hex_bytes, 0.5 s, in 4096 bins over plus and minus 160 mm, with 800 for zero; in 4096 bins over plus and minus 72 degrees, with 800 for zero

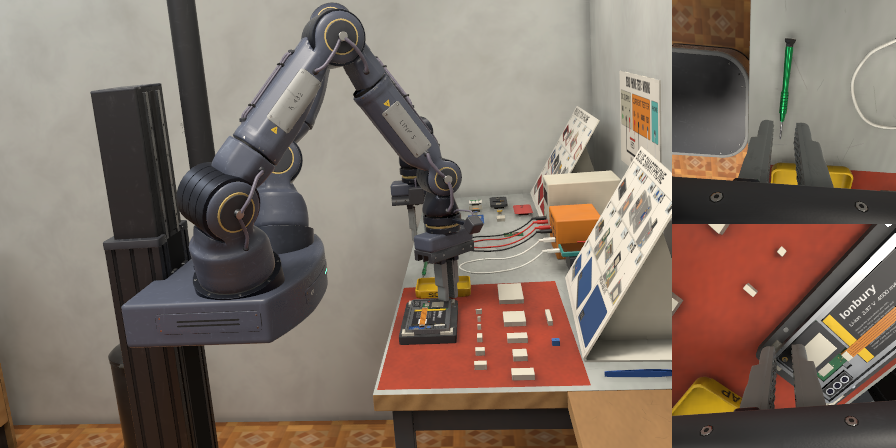R 166 468 1420, 1 100 0, -79 0 -61, 13. L 147 415 1682, 1 100 0, 99 0 -17, 17. Base. Camera 1286, -2 22 98, 100 10 0

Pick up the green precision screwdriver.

7F77FD7CE800800800E1D7E97FA856800800800D7B800800800
